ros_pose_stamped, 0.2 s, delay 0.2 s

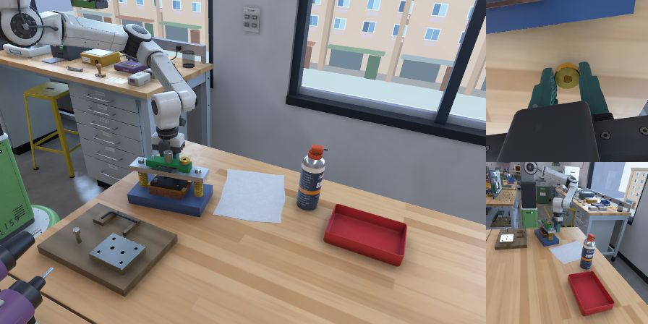R 692 153 36, 0 1 -100, -98 -21 0, 28. Base. Camera 1285 -685 667, -31 80 -51, 92 39 4
pose: {position: {x: 0.6920, y: 0.1526, z: 0.0361}, orientation: {x: -0.779, y: 0.627, z: 0.006, w: 0.004}}
gripper: {position: 0.0284}
base: {forward: 0.0000, left: 0.0000, turn_left: 0.000}

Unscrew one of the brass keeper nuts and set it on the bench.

pose: {position: {x: 0.6922, y: 0.1524, z: 0.0382}, orientation: {x: -0.628, y: 0.778, z: 0.009, w: 0.012}}
gripper: {position: 0.0226}
base: {forward: -0.0001, left: 0.0000, turn_left: 0.000}
